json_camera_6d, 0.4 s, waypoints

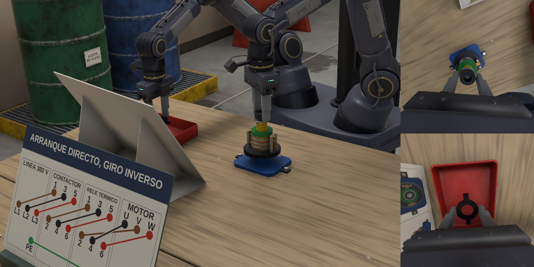R -127 -50 1826, 6 91 41, 64 -35 69, 53. L 161 -55 1586, 6 91 41, -35 -37 86, 43. Base. Camera 759, -6 -91 -41
{"right": {"position": [-0.127, -0.050, 1.826], "rotation": [-0.769, -0.220, 0.601, 0.637, -0.352, 0.686], "gripper": 0.053}, "left": {"position": [0.161, -0.055, 1.586], "rotation": [-0.935, 0.194, -0.298, -0.351, -0.367, 0.862], "gripper": 0.043}, "base": [0.000, 0.000, 0.000]}

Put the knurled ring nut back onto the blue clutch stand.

{"right": {"position": [-0.127, -0.051, 1.827], "rotation": [-0.769, -0.220, 0.601, 0.637, -0.352, 0.686], "gripper": 0.044}, "left": {"position": [0.160, -0.055, 1.586], "rotation": [-0.840, 0.266, -0.472, -0.539, -0.318, 0.780], "gripper": 0.043}, "base": [0.000, 0.000, 0.000]}
